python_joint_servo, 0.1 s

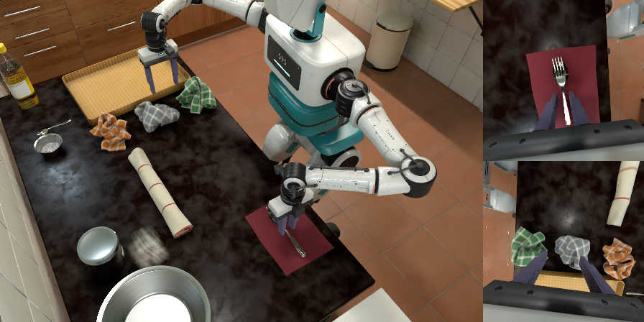R joints 105 51 -94 96 -80 96 -50, 478 -271 929, 0 0 -100, 100 8 0, 82. L joints 86 88 -95 124 85 -83 -48, 333 389 796, 0 0 -100, -100 -9 0, 28. Torso joints 274. Base. Camera 755 910 1897, -29 -57 -77, -89 45 0
right.servo_j([1.832, 0.886, -1.647, 1.670, -1.392, 1.681, -0.866])
right.gripper.move(0.082)
left.servo_j([1.497, 1.527, -1.651, 2.162, 1.482, -1.450, -0.844])
left.gripper.move(0.028)
torso.move(0.274)
base.move(0.000, 0.000, 0.000)

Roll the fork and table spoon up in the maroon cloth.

right.servo_j([1.832, 0.885, -1.647, 1.670, -1.392, 1.681, -0.866])
left.servo_j([1.523, 1.525, -1.616, 2.155, 1.518, -1.498, -0.852])
